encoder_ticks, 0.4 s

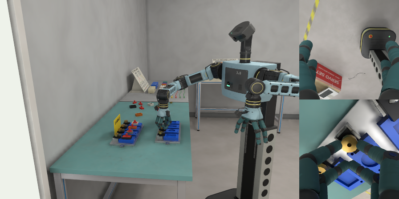R joints 65 35 -74 82 69 -88 -149, 529 -173 61, 1 -1 -100, -97 -25 0, 19, tips 19 -17 131, 19 18 130, -19 5 126, -19 -6 126. L joints 102 92 -97 119 -88 95 -63, 373 400 199, 0 0 -100, 0 -100 0, 112, tips 19 66 131, 19 -66 131, -19 -66 131, -19 66 131. Torso joints 767. Base. Camera 1130 1126 621, -35 -90 -25, -93 37 -3
2790,2441,1204,2985,2835,1044,349,19,19,-17,131,19,18,130,-19,5,126,-19,-6,126,3209,3099,944,3404,1047,3124,1332,112,19,66,131,19,-66,131,-19,-66,131,-19,66,131,767,0,0,2048

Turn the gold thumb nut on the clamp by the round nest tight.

2763,2407,1264,2928,2795,1020,872,4,19,-6,126,19,3,124,-19,2,126,-19,-3,125,3209,3100,944,3406,1047,3125,1332,112,19,66,131,19,-66,131,-19,-66,131,-19,66,131,767,0,0,2048
